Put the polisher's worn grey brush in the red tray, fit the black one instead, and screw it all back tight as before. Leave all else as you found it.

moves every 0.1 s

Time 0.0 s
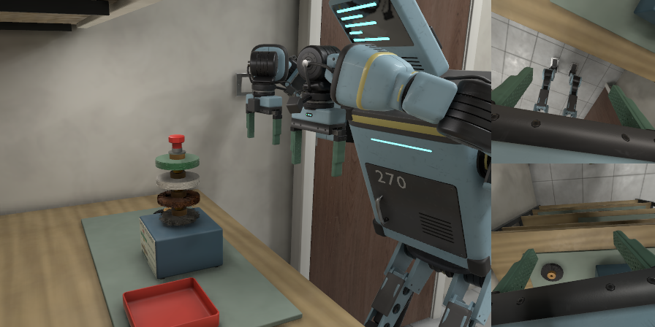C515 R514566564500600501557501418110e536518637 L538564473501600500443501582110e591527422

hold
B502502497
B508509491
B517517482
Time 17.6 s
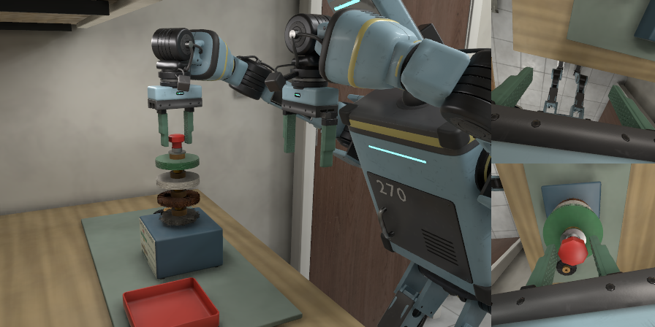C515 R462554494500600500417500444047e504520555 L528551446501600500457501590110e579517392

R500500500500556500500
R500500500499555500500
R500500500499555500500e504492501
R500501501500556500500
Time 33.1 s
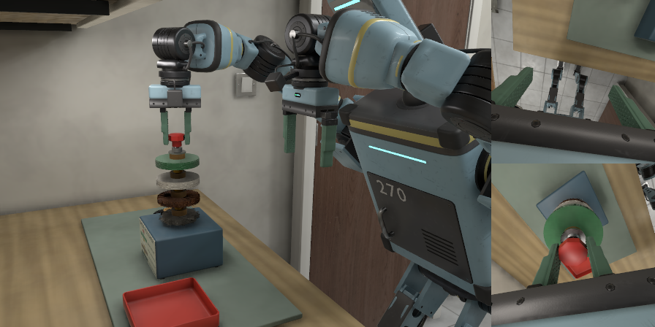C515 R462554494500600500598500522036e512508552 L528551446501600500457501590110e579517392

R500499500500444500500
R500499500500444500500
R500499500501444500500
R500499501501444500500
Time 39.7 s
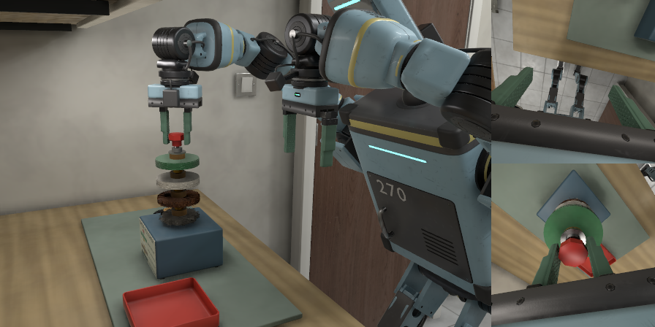C515 R462554494500600500599500485037e513505551 L529551446501600500457500590110e579516392

R500499500500484500500e490514506
R500499500500459500500
R500499500500447500500
R500499500500444500500
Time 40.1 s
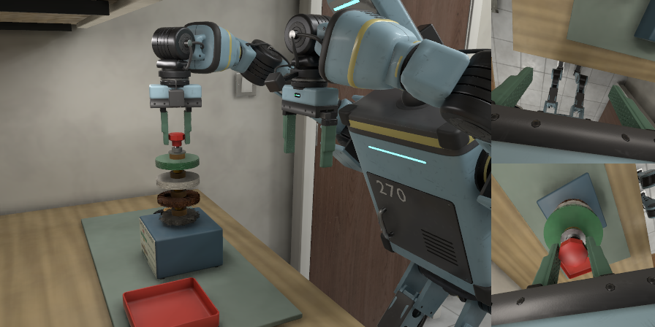C515 R462554494500600500595500531036e510511553 L528551446501600500457501590110e579517392

R500499500500444500500
R500499500500443500500
R500498500500444500500
R500498500500444500500
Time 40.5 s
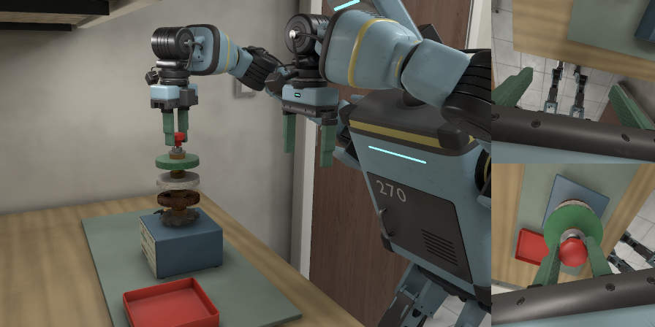C515 R462554494500600500541500591036e507514554 L528551446501600500457501590110e579517392

R500498500500445500500e499502500
R500498500500446501500
R500498501500445501500
R500498501500445500500
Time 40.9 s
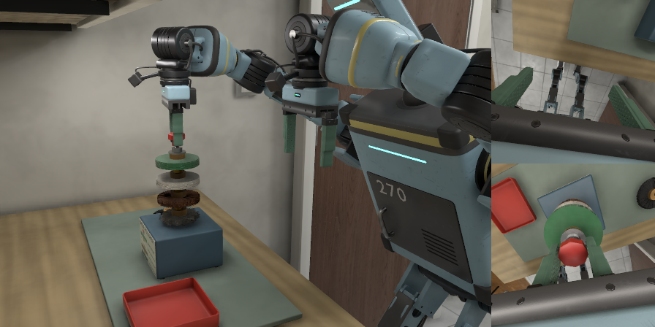C515 R462554494500600500461500592036e506516555 L528551446501600500457501590110e579517392

R500498501500444500500e498503499
R500498501500444501500
R500498501500444501500
R500498501500444500500
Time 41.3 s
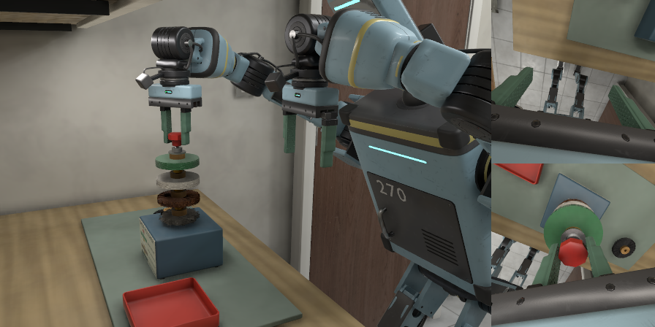C515 R462554494500600500406500533036e505519555 L528551446501600500457500590110e579517392

R500497501500444500500
R500497501500444501500
R500497501500444501500e499501500
R500497501500444501500
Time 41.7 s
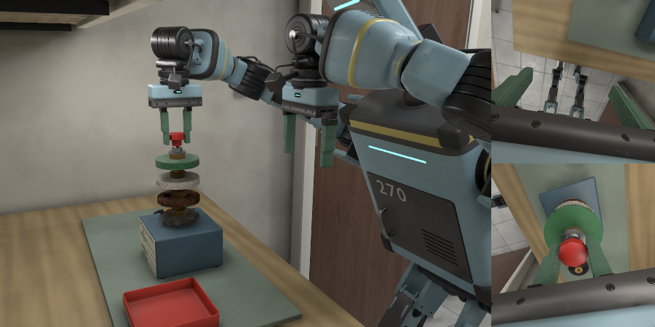C515 R462554494500600500412500452036e504521555 L528551446501600500457500590110e579517392

R500497501500444501500
R500497501500444501500
R500500500500444500500
R500501500501444499500
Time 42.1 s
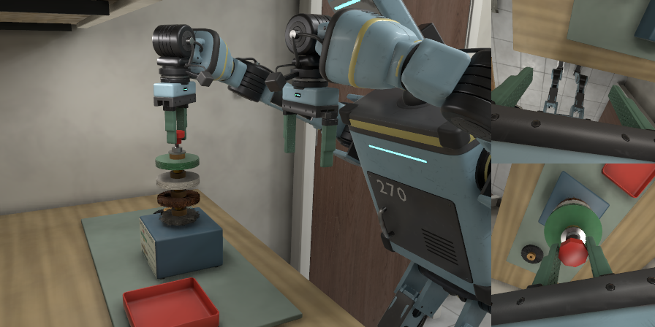C515 R462553494500600499476499403036e503523555 L529551446501600500457501590110e579517392

R500501500501444500500e499502498
R500500500500445500500
R500499500500462500500
R500500500500484500500
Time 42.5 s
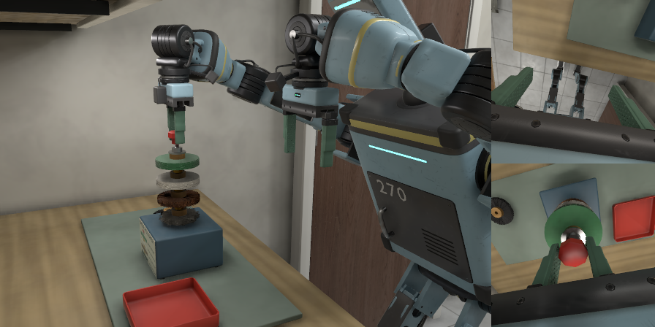C515 R462553494500600500547500412036e502524554 L529551446501600500457501590110e579517392

hold
hold
R500497500
R500492501500501500500
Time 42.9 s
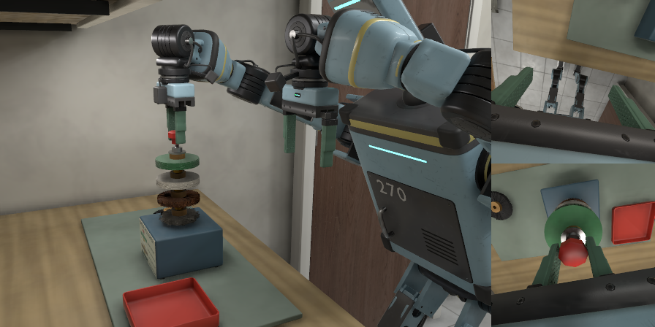C515 R462552494500600500549500413036e502524554 L529551446501600500457501590110e579517392

R501481506500506500500e506488500
R502471514500512500500e510479504
R504469528500516500500e511480518
R506476541500519500500
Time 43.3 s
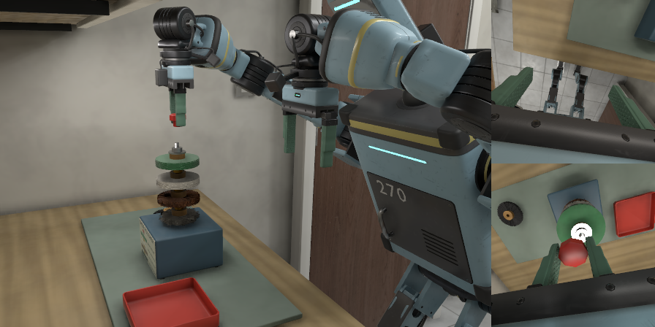C515 R462544498500600500539500408036e506517557 L528551446501600500457500590110e579517392

R506493548500519500500
R505508549500519500500
R504522546500519499500
R504531540500519499500
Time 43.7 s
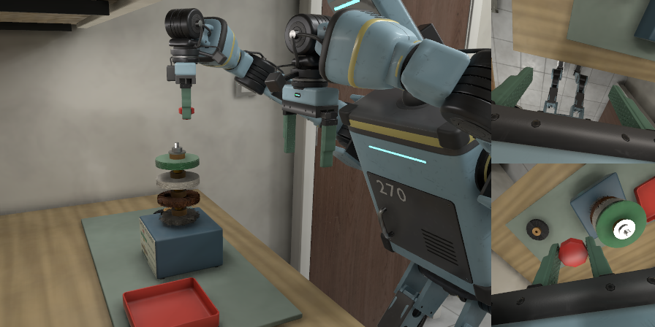C515 R465544521500600500507500400036e508520577 L528551446501600500457500590110e579517392

R504539535500519500500
R504542530500519500500e507522537
R503545526500519499500e508521532
R503546523500519499500e508521528
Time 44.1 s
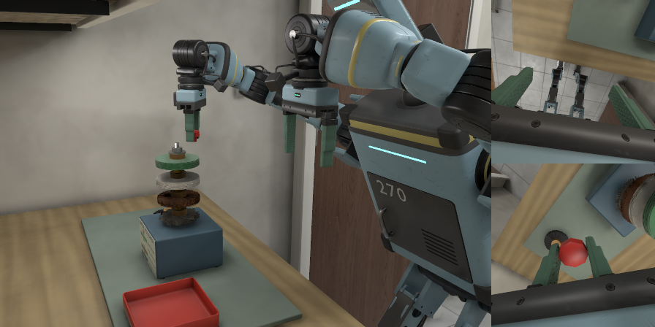C515 R467560533500600500482500402036e511530593 L529551446501600500457500590110e579517392

R502549520500519500500e508521525
R502550518500519500500
R502550515500519500500
R501550513500519500500
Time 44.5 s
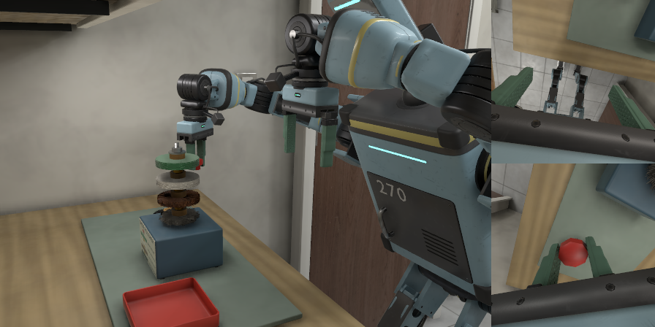C515 R468584542500600500452500413036e514539603 L529551446501600500457500590110e579517392

R501551511500519500500
R501552510500519500500
R501552508500519500500
R500551506500519501500
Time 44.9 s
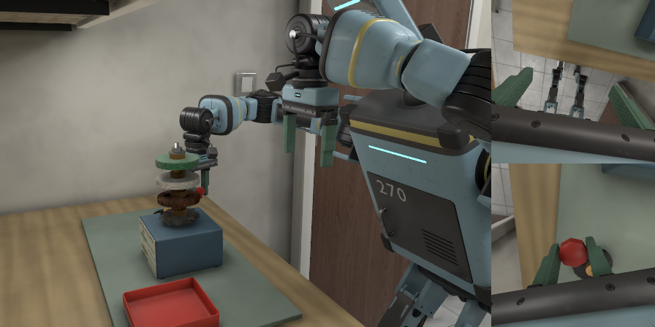C515 R468603546501600500431500427036e515547607 L529551446501600500457500590110e579517392

R500547505500518501500
R500541503500515500500
R500529501500508500500
R500518500e499501499
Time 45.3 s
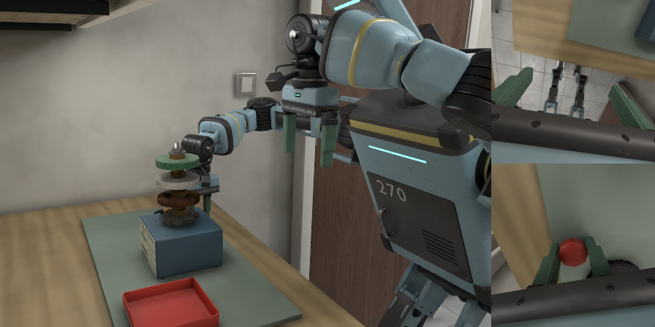C515 R468623548500600500416500446036e515553607 L529551446501600500457501590110e579517392

R500508500
hold
R500503500500500500500
hold
R500502500
R500501500
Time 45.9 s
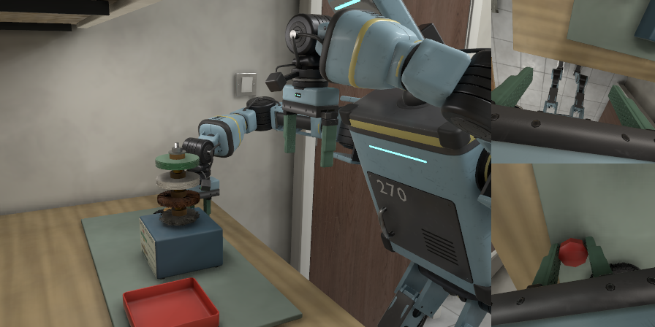C515 R468625548500600500415500447036e514552606 L529552446501600500457501590110e579517392

R500500500500500500516
hold
hold
hold
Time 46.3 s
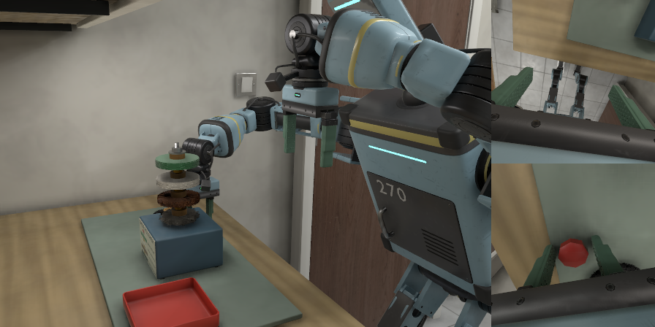C515 R468625548500600500415500447052e514552606 L528551446501600500457501590110e579517392

R500498500
R500490500
R500481500
R501479500499502499500
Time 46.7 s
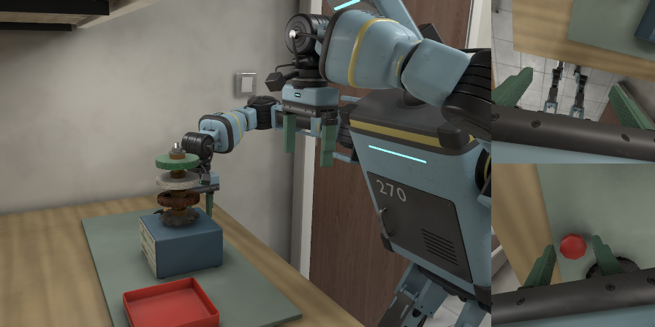C515 R468620548500600500415500447052e515551607 L529551446501600500457501590110e579517392

R501480499497505498500
R502474497495509497500
R504467495493512496497
R505463492491514496500
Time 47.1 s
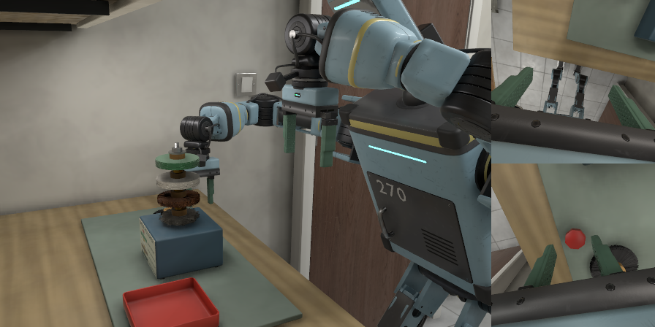C515 R470608546504600491408500460049e517549609 L528551446501600500457501590110e579517392

R506462491490515496500
R506462489490516497500
R506462488490516497500e507492505
R506462486490515498500
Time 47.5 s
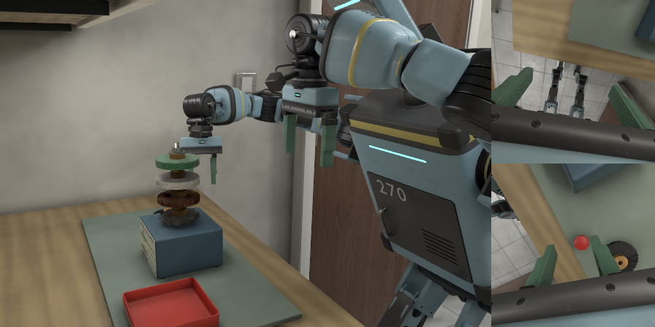C515 R472591541504597475401500483049e520547612 L529551446501600500457501590110e579517392

R506462484489515499500
R506464483489515499500
R505464483490515499500
R504464481490515500500
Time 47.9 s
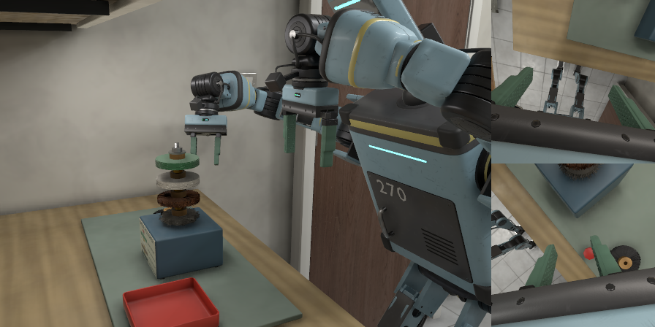C515 R475575534498592460400500506049e522545614 L529551446501600500457501590110e579517392

R503465479489515501500
R502466477489515502500
R501467475490515502500e500488497
R499468473490516503500
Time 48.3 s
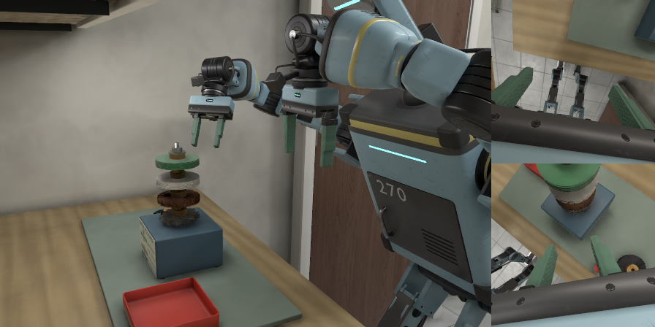C515 R475561524485584449404500528049e522542613 L528552446501600500457501590110e579517392

R497470471490516503500
R494474469490515504500
R491479467490515505500
R487486465491515505500
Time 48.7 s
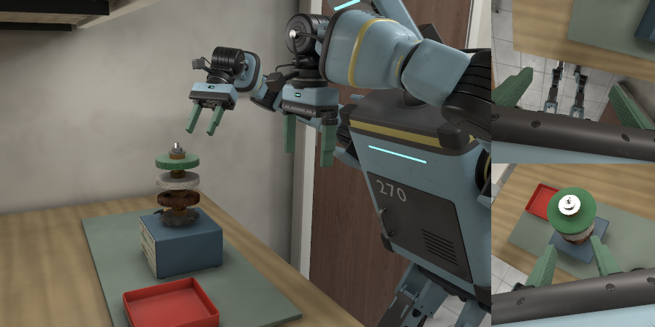C515 R472550510467575443413500550049e519536609 L529551446501600500457501590110e579517392

R484492465491515505500
R482501468492514505500
R482508474493513505500
R485511482495509504500e493496488
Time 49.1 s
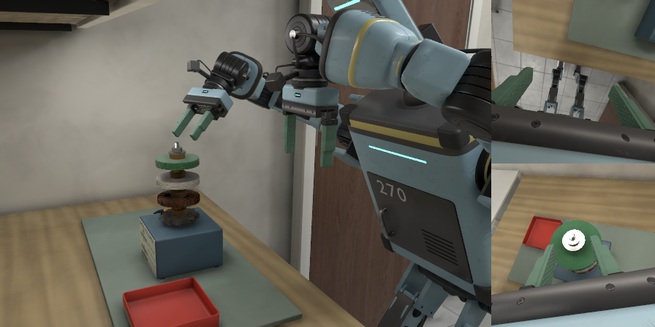C515 R465551497451566443425500566049e514533601 L528551446501600500457501590110e579517392

R488511488497505503500
R490510491
R491511491
R494507494
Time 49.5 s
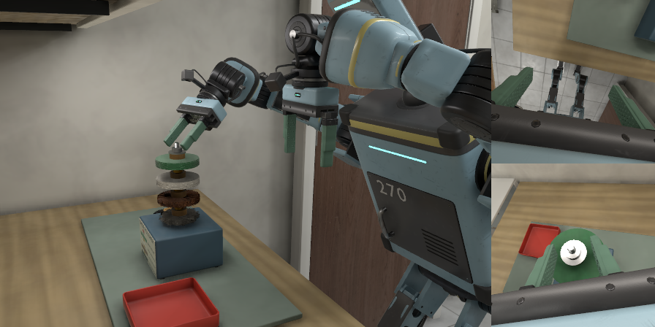C515 R461556493448564444427500568049e512533597 L529551446501600500457501590110e579517392

hold
hold
hold
hold
R501501499
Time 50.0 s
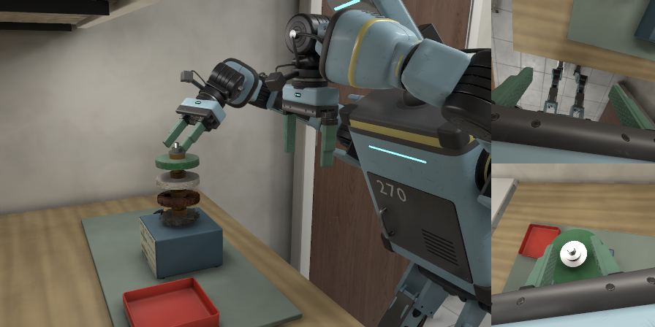C515 R461556493448564444426500568049e511533597 L529551446501600500457501590110e579517392

R502502499500500500462
hold
hold
R500500500
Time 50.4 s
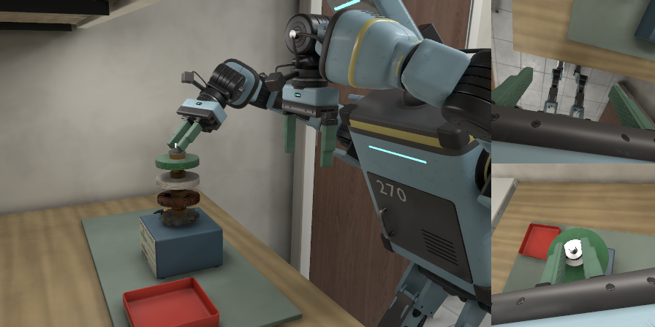C515 R461556493448564443426500568022e511533597 L529551446501600500457501590110e579517392

hold
hold
R500499500
R500495500
R500489500
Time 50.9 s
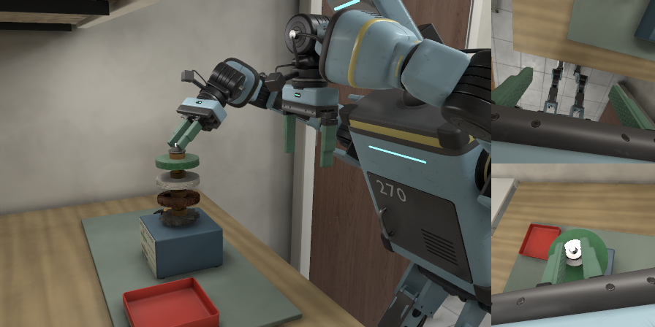C515 R461555493448564444426500568021e511533596 L528551446501600500457501590110e579517392

R501484500
R499482500
R493482503500499500500
R485486506500497500500
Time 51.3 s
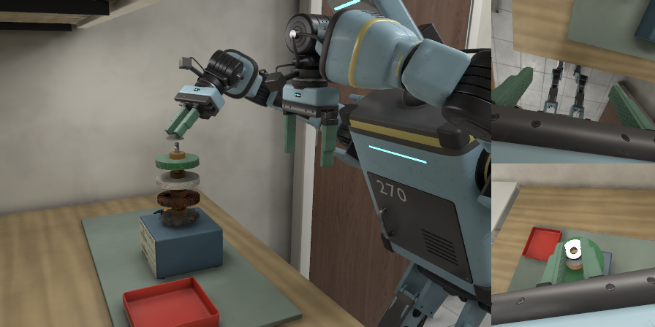C515 R459547494449564443426500567021e512531595 L529551446501600500457500590110e579517392

R474499511500496500500
R466514515500495500500
R465528516500494500500e498515505
R468537515500494500500
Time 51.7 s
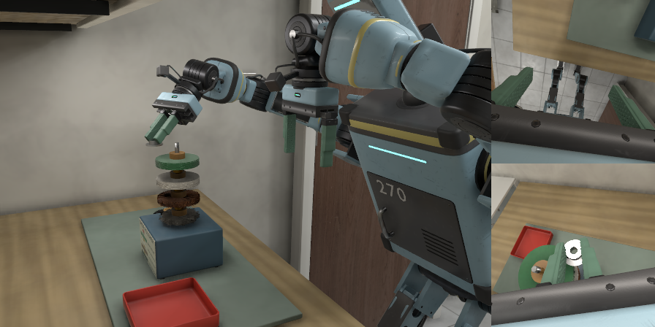C515 R445555499454564439420500561021e511535596 L528551446501600500457501590110e579517392

R472542513500494501500
R475546511500494501500
R477546510500494500500
R479547510500493500500
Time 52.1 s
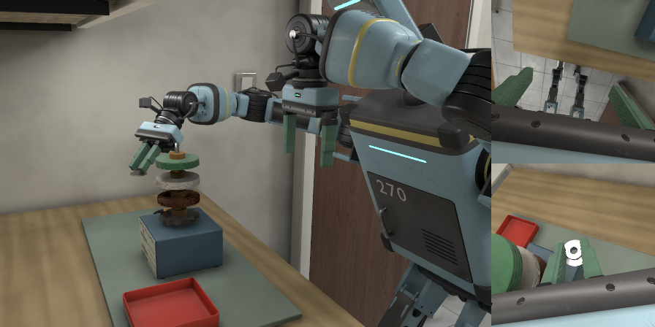C515 R435575504460564435415500553021e509544597 L528551446501600500457501590110e579517392

R482549509500493500500
R483550508500494500500e495519494
R485550507500494500500
R486550507500494501500
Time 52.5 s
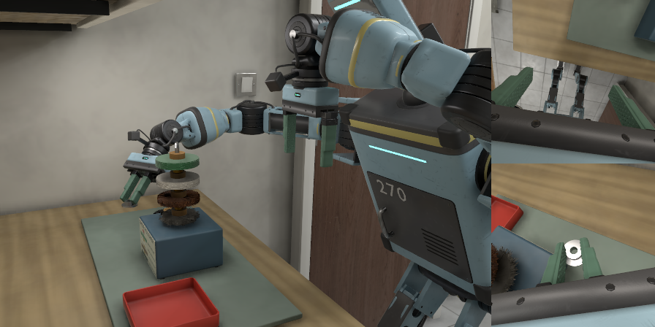C515 R428593507466564432411501545021e506554594 L529551446501600500457501590110e579517392

R488551506500493501500
R489551506500493500500
R492547504500494500500
R495540503500496500500
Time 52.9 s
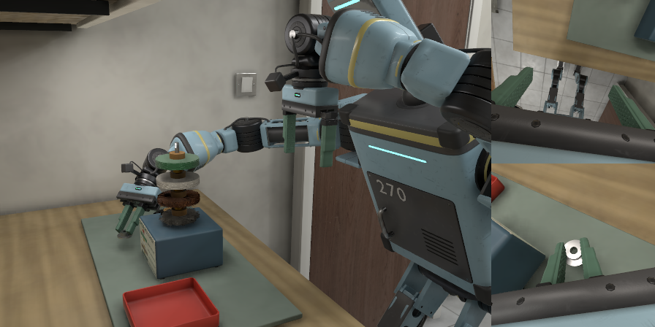C515 R423617510473564428407501536021e504566588 L528551446501600500457501590110e579517392

R498528501501498500500
R500517500
R500507500500500501500
hold
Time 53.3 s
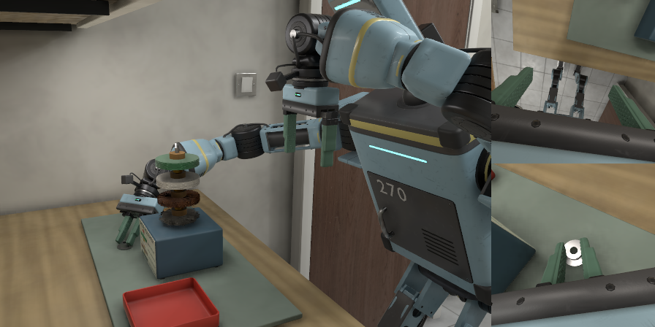C515 R423623510473564428406500535021e503571585 L529551446501600500457500590110e579516392

hold
hold
R500502500
R500500500501499500517
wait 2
